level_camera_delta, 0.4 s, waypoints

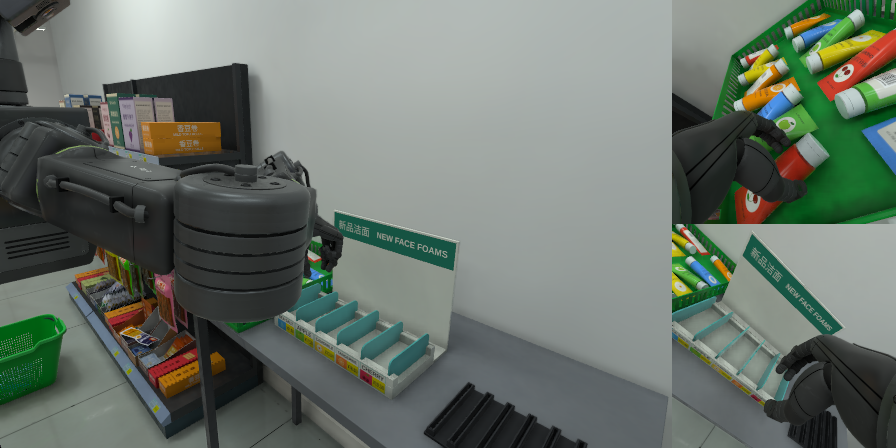R -30 270 626, 0 100 0, 70 0 71, 32, tips 13 17 104, 20 62 106, 5 61 105, -8 34 55, -18 33 50. L -373 504 1030, 8 99 -13, -54 -7 -84, 43, tips 13 -11 105, 20 -67 105, 5 -67 105, -8 -34 56, -18 -33 50. Base. Camera 535, 0 28 96, 100 -1 0

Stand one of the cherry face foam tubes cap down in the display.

R500500500500500500501t500500500i500500500m500500500r500501500l500500500 L500505500500500500501t500500500i500500500m500500500l500500500 B500500500
